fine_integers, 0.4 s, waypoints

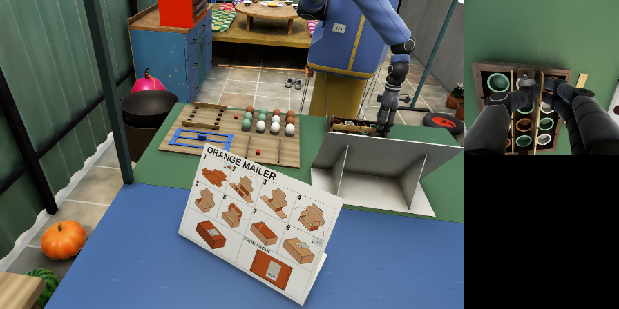R 588 270 895, 13 4 -99, 96 25 14, 0, tips 0 -12 176, 15 9 177, -15 8 177. Base. Camera 1977 146 1604, -75 -32 -59, -42 91 3
58819,26966,89463,18647,24205,1691,0,0,-1238,17585,1517,885,17694,-1517,787,17703,0,0,0

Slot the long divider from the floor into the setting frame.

59155,26840,89140,18646,24202,1680,0,0,662,16585,1517,-152,17269,-1517,-294,17245,1,-2,-1
